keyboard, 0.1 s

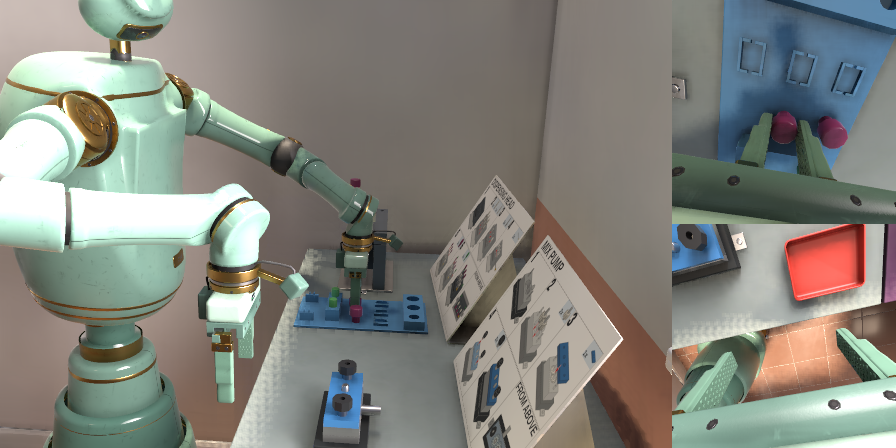R -125 450 824, 0 100 0, -8 0 -100, 110. L 55 589 1404, 0 100 0, -9 0 -100, 26. Base. Camera 1404, 1 28 96, 100 -2 0

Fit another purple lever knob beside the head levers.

L> r7 q2 x26
